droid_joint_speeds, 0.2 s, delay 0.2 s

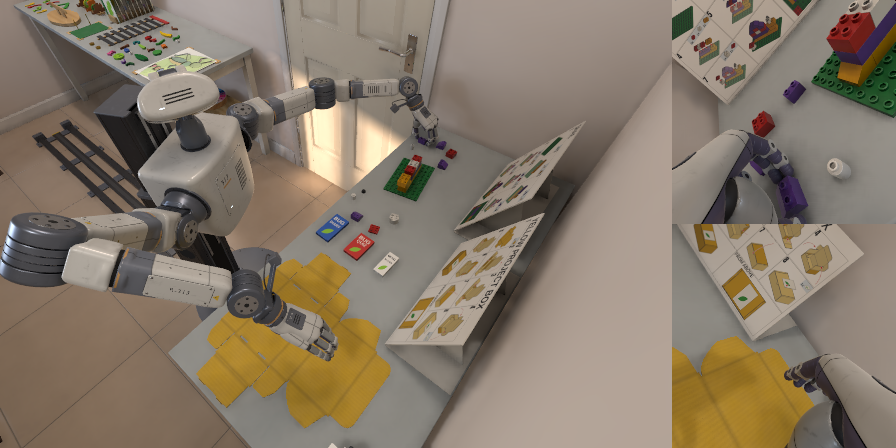R joints 0 137 -12 124 102 -25 38, 463 -376 130, 0 0 -100, 100 0 0, 96, tips 15 -12 123, 21 106 124, 4 106 125, -13 107 122, -28 104 102. L joints 78 58 -71 44 103 -62 -53, 664 558 16, 6 11 -99, -86 50 0, 39, tips 15 -20 124, 24 -73 125, 6 -74 125, -10 -40 66, -21 -39 60. Torso joints 499. Base. Camera 614 -660 930, -16 61 -78, 97 24 -2

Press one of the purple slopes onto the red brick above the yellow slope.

[0.00, 0.00, 0.00, 0.00, 0.00, 0.00, 0.00, 0.00, 0.000, 0.000, 0.000, 0.000, 0.000, 0.000, 0.000, 0.000, 0.000, 0.000, 0.000, 0.000, 0.000, 0.000, 0.000, 0.00, 0.00, 0.00, -0.01, 0.00, 0.00, 0.00, 0.71, 0.000, -0.015, 0.000, 0.000, 0.010, 0.000, 0.000, 0.012, 0.000, 0.000, 0.000, 0.000, 0.000, 0.000, 0.000, 0.000, 0.000, 0.000, 0.00]
